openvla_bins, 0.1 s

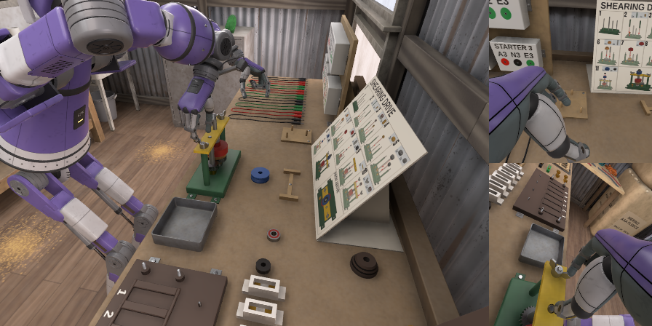R -113 -76 729, 0 82 58, -48 51 -72, 27, tips 15 14 124, 17 70 124, 6 43 74, -10 40 66. L 41 -243 996, 7 100 1, -99 7 -10, 43, tips 15 -7 124, 15 -86 125, 7 -44 74, -10 -40 66. Base. Camera 529, 0 -82 -58

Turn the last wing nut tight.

126 125 118 130 122 119 60 128 128 128 127 134 129 128 128 128 128 128 128 129 143 118 127 136 135 114 128 128 128 128 128 128 128 128 128 128 128 128 128 128 128
